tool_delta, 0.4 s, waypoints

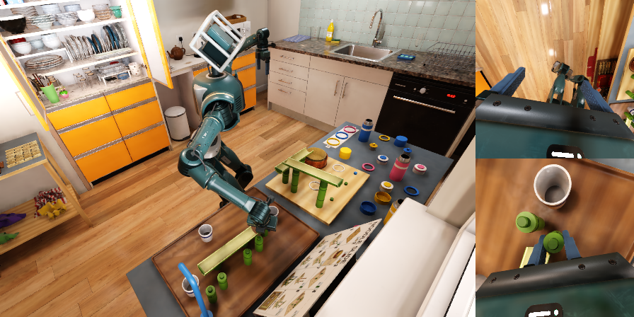R 58 846 604, 12 92 36, 95 0 -30, 31. L 130 508 1552, 1 100 0, 37 -1 -93, 110. Base. Camera 896, -4 62 79, 100 6 0

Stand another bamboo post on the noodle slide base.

R530505445500500501493 L500500500 B500500500
